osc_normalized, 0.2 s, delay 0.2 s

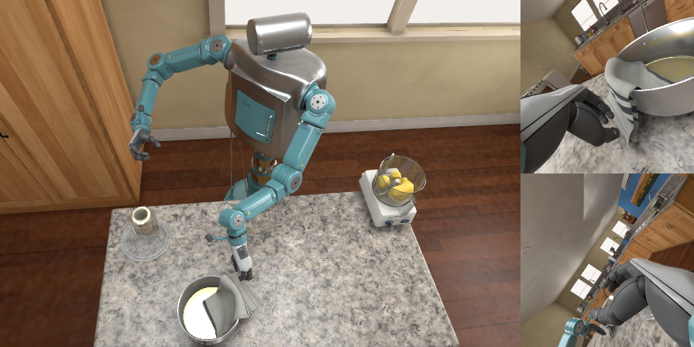R 530 -162 260, -3 98 21, 100 4 0, 44, tips 15 18 124, 21 76 125, 4 77 125. L 623 343 58, 13 1 -99, -31 -95 -5, 19, tips 15 -30 124, 21 -63 125, 4 -64 125. Camera 975 607 1289, -49 -31 -81, -61 79 7

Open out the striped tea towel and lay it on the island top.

[0.000, 0.000, 0.000, 0.000, 0.000, 0.000, 0.09, 0.000, 0.000, 0.000, 0.000, 0.000, 0.000, 0.000, 0.000, 0.000, 0.034, -0.004, -0.101, 0.000, 0.000, 0.000, 0.61, 0.000, 0.000, 0.000, 0.000, 0.000, 0.000, 0.000, 0.000, 0.000]
